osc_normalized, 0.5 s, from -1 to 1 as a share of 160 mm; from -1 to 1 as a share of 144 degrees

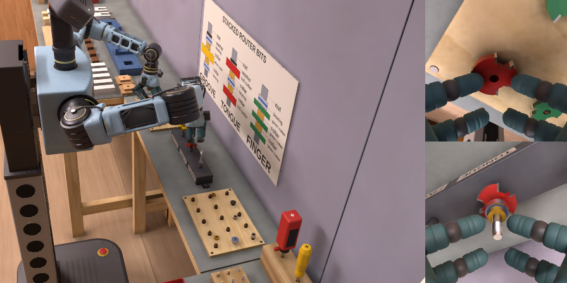R 480 -36 84, 16 -6 -99, 41 91 1, 17, tips 19 -16 109, 19 17 110, -19 16 109, -19 -16 109. L 381 370 21, -13 -12 -99, 67 -74 0, 22, tips 19 20 109, 19 -18 109, -19 -14 107, -19 14 107. Base. Camera 6 -1347 1044, 31 76 -57, 94 -32 9

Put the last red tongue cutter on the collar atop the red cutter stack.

[0.003, 0.003, 0.085, 0.000, 0.000, 0.000, 0.70, 0.000, 0.000, 0.000, 0.000, 0.000, 0.000, 0.000, 0.000, 0.000, 0.000, 0.000, 0.000, 0.004, -0.006, 0.056, 0.000, 0.000, 0.000, 0.87, 0.000, -0.007, -0.001, 0.000, 0.019, -0.012, 0.000, 0.007, -0.004, 0.000, -0.007, -0.004, 0.000, 0.000, 0.000]
